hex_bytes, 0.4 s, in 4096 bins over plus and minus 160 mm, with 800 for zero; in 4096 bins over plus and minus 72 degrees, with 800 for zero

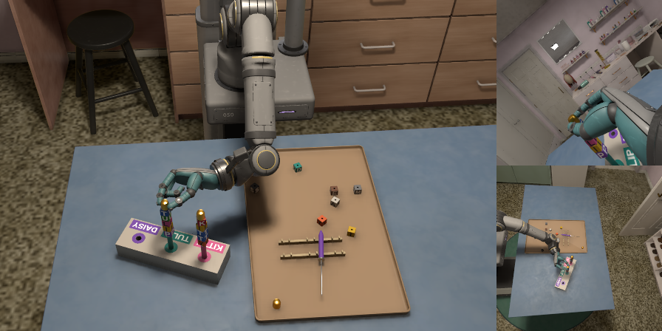R -153 837 723, -46 5 -88, -89 0 47, 4, tips 12 28 104, 13 51 105, 6 38 53. Base. Camera 1852, 0 71 70, 100 0 0

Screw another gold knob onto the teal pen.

7FA822812BBC7F87CAE717E779D80E7FC85D8128007F2801800800800
